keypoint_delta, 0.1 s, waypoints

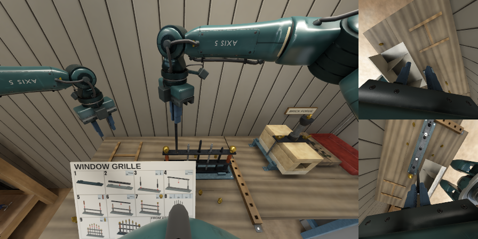R -11 233 316, 0 100 0, 57 0 -82, 9. L -288 319 354, 0 100 0, 62 0 78, 38. Base. Camera 619, 0 60 80, 100 0 0

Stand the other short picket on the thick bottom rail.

R500520524505500495495500509 L500500500500500499500500499 B500500500
